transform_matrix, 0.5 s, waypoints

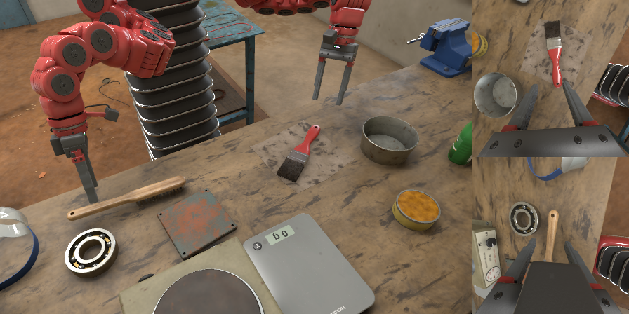R 499 -360 78, 33 -9 -94, -94 4 -33, 60. L 527 248 120, 23 -27 -94, -85 -53 -6, 52. Camera 1035 -269 614, -63 30 -72, 46 89 -3
right matrix: -0.072 -0.941 0.330 0.499 -0.995 0.043 -0.093 -0.360 0.073 -0.335 -0.939 0.078; gripper: 0.060
left matrix: 0.479 -0.846 0.233 0.527 -0.806 -0.529 -0.265 0.248 0.348 -0.061 -0.936 0.120; gripper: 0.052

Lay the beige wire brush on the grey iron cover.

right matrix: -0.061 -0.941 0.332 0.513 -0.995 0.030 -0.097 -0.368 0.081 -0.336 -0.938 0.040; gripper: 0.043
left matrix: 0.479 -0.846 0.233 0.527 -0.806 -0.529 -0.265 0.248 0.347 -0.061 -0.936 0.120
